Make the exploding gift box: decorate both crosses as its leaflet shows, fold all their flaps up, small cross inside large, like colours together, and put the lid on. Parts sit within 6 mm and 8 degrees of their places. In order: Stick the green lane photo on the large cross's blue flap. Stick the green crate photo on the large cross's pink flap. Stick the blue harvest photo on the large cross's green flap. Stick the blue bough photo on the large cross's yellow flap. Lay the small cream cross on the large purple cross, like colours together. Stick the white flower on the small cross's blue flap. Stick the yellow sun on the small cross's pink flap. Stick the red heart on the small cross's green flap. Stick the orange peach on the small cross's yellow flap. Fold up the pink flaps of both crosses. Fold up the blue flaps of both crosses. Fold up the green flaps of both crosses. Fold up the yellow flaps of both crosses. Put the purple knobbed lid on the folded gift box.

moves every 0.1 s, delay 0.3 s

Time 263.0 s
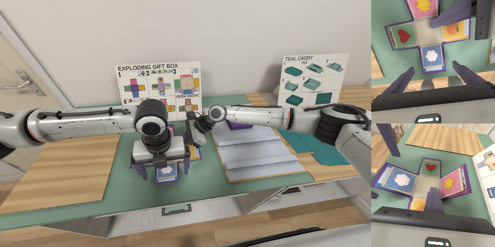C545 R481622335430570490485500599000e592554307 L482611301500600499599500515128e408542286 E490545

L470515479
L462512490e463500477
L467506499
L483498506
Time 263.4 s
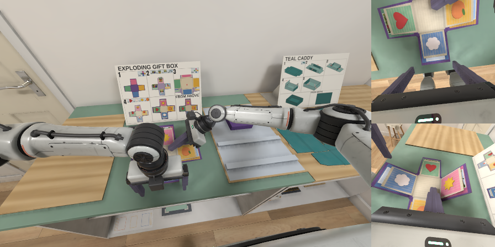C545 R481622335430570490485500599000e592554307 L478618288500600500599500515128e401547282 E490545

L494491510
L498485511
L498481512
L498478514
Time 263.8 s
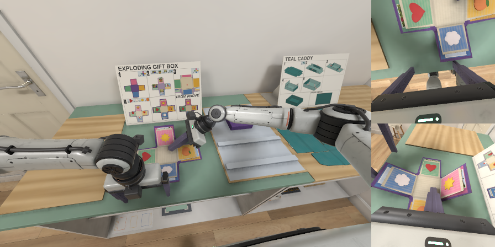C545 R481622335430570490485500599000e592554307 L467620288500600500599500515128e392545276 E490545

L498478519
L497481524
L496485530
L494491535
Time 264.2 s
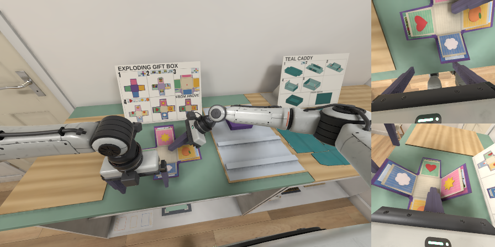C545 R481622335430570490485500599000e592554307 L466611293500600500599500515128e392540277 E490545

L494498538
L494502538e508498506
L495507535e508498506
L496512532
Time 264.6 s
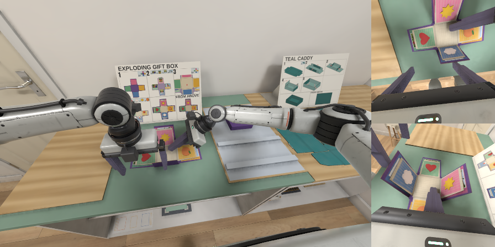C545 R481622335430570490485500599000e592554307 L464605307500600499599500515128e395538279 E490545

L497511523
L498505511
hold
hold
